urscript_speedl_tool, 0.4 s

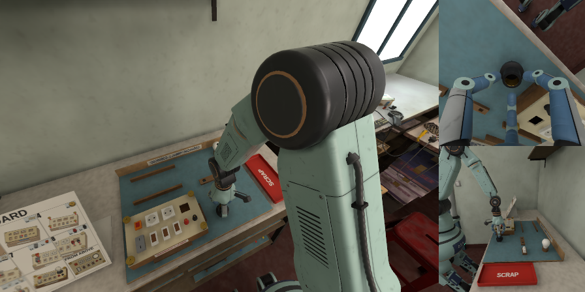R 14 649 326, 0 100 0, -82 0 -57, 44, tips 0 -30 147, 27 15 146, -26 15 146. Base. Camera 732, 0 70 71, 100 0 0

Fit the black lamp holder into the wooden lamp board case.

speedl(in_tool([-0.001, -0.001, 0.060, 0.01, -0.01, -0.01]), a=5)
rq_move(176)
set_thumb([0.000, 0.000, 0.000])
set_index([0.000, 0.000, 0.000])
set_middle([0.000, 0.000, 0.000])
set_base([0.000, 0.000, 0.000])
